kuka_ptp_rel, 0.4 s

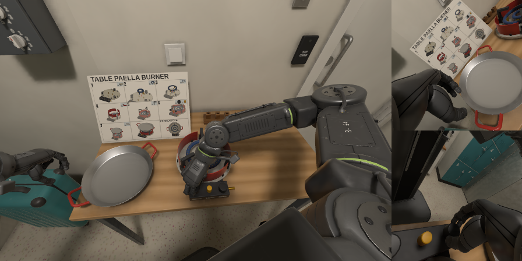R joints 90 61 -112 129 109 -48 -63, 319 -129 68, 3 3 -100, -42 91 1, 23, tips 13 21 104, 20 56 105, 6 57 105, -9 35 47, -18 35 43. L joints 109 70 -112 121 80 -48 22, 482 221 171, 0 0 -100, -83 56 0, 29, tips 10 -19 104, 18 -60 106, 3 -60 105, -8 -34 55, -18 -33 50. Torso joints 668. Base. Head -26 46. Camera 126 -35 559, 63 -30 -72, -44 -90 0

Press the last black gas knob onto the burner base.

R: PTP_REL {A1 -1.54, A2 -0.44, A3 -0.52, A4 -0.84, A5 -1.12, A6 1.04, A7 -0.67}
R: GRIP(8.2)
L: GRIP(28.5)
